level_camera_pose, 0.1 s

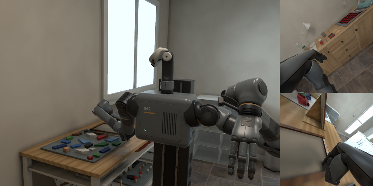R -178 556 1789, -1 100 0, 85 1 52, 0, tips 24 43 81, 24 48 124, 6 44 75, -13 40 67. L 283 287 627, 0 100 0, 44 0 90, 96, tips 17 13 122, 29 -106 123, 6 -107 125, -18 -107 121. Base. Camera 603, 0 15 99, 100 -3 0
R456639697499600500585501552000t500500500i500500500m500500500r500500500 L571572407500600500544500590096t500500500i500500500m500500500r500500500 B500500500

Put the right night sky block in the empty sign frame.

R456640697499600500585501552000t500501499i500500501
